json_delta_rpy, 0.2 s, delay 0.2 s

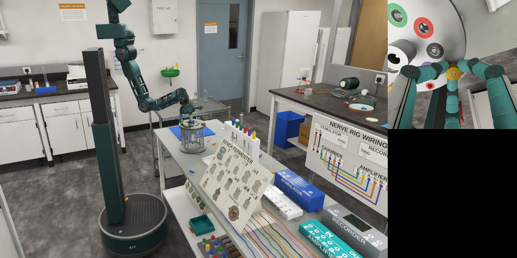R 439 -118 205, 0 0 -100, -59 -81 0, 18, tips 0 -15 152, 15 9 152, -16 9 152. Base. Camera 251 -1790 875, 12 92 -38, 99 -14 -2

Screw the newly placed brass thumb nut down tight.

{"arm": {"position": {"x": 0.7, "y": 0.0, "z": 0.2}, "rotation": {"roll": 0.0, "pitch": 0.1, "yaw": -5.1}, "grip": 0.14, "thumb": {"thumb_x": 0.0, "thumb_y": 6.6, "thumb_z": -4.7}, "index": {"index_x": -5.7, "index_y": -3.0, "index_z": -7.6}, "middle": {"middle_x": 6.7, "middle_y": -4.4, "middle_z": -8.4}}}
